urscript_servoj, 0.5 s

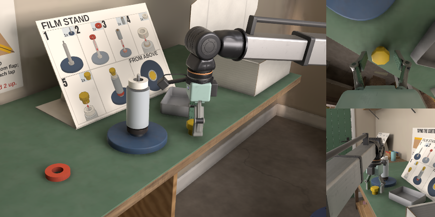R joints 31 97 174 178 0 -97 -163, 744 -411 24, 0 0 -100, -74 -67 0, 70. Torso joints 567. Camera 1571 82 522, -73 -53 -43, -60 80 4
servoj([0.5351, 1.6878, 0.174, 0.178, 0.0004, -1.6852, -2.8427])
rq_move(70)
set_torso([0.567])

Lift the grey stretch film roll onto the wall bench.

servoj([0.5232, 1.7740, 0.166, 0.170, -0.0465, -1.6156, -2.8367])
